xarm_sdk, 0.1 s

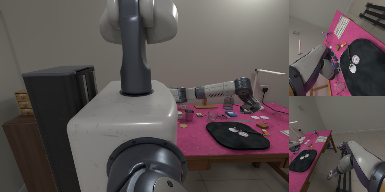R 507 -66 305, 10 74 -67, 99 -11 2, 96, tips 15 -12 123, 21 106 124, 4 106 125, -13 107 122, -28 104 102. L 646 412 169, -1 43 -90, -100 -2 0, 0, tips 18 -37 106, 19 -56 107, 6 -44 74, -10 -40 66, -21 -39 59. Base. Camera 70 -315 533, -1 95 -32, 100 0 -3
right.set_servo_cartesian([507.5, -66.1, 305.4, 178.6, -48.1, 84.5])
right.set_gripper_position(850)
right.move_thumb(14.9, -12.0, 123.1)
right.move_index(21.1, 105.6, 124.2)
right.move_middle(3.9, 106.3, 125.3)
right.move_ring(-12.6, 106.7, 121.6)
right.move_little(-28.2, 104.3, 102.2)
left.set_servo_cartesian([646.0, 411.6, 168.9, 179.9, 25.4, -88.8])
left.set_gripper_position(0)
left.move_thumb(17.6, -36.7, 106.4)
left.move_index(18.6, -56.2, 107.5)
left.move_middle(6.5, -43.5, 73.8)
left.move_ring(-10.0, -40.2, 65.9)
left.move_little(-21.1, -39.5, 59.0)
base.move(0.0, 0.0, 0.0)

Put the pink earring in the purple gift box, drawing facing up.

right.set_servo_cartesian([507.8, -65.8, 305.1, 178.6, -48.1, 84.4])
left.set_servo_cartesian([651.7, 438.8, 134.2, 180.8, 23.0, -83.6])
left.set_gripper_position(82)
left.move_thumb(17.6, -30.0, 107.8)
left.move_index(17.9, -63.5, 107.8)
left.move_middle(6.4, -43.5, 73.9)
left.move_ring(-10.1, -40.6, 66.1)
left.move_little(-21.2, -39.3, 60.1)
